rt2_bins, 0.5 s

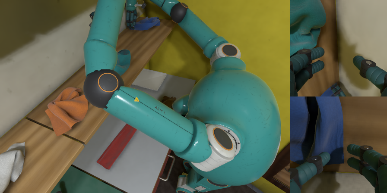R 566 -401 1227, 8 2 -100, -9 100 1, 26, tips 0 -22 146, 12 21 147, -12 21 147. L 512 -40 1355, 60 -28 -75, 76 -11 65, 44, tips 0 31 146, 12 -30 147, -12 -30 147. Base. Camera 68 506 1659, 32 -62 -71, -92 -39 -7

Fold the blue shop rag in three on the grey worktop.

0 128 128 122 128 129 128 203 128 128 128 128 128 128 128 128 128 128 128 128 128 128 128 165 128 128 128 128 128 128 128 128 128 128 128 128
